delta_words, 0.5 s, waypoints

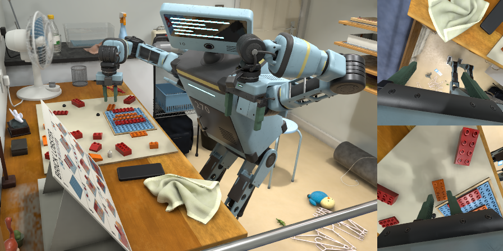R -328 590 1516, 0 100 0, 100 0 4, 33. L 177 417 957, 0 100 0, -61 0 79, 110. Base. Camera 645, 2 42 91, 100 -5 0

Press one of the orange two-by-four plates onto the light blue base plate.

R down 26 L right 0 B500500500
